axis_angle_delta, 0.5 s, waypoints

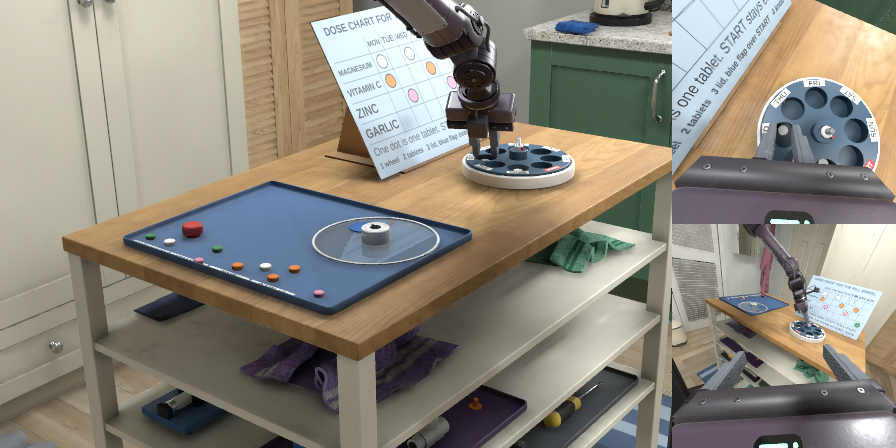R 356 -198 184, 9 97 -23, 96 -2 28, 110. L 539 266 46, 53 -12 -84, -23 -97 0, 21. Base. Camera -1182 374 564, 93 9 -36, 8 -100 -4

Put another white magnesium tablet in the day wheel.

right position: 0.0 0.0 0.0
left position: 0.3 -0.1 0.3; rotation: -0.23 -0.97 0.00 5.7; gripper: 1.2
base: 0.0 0.0 0.0
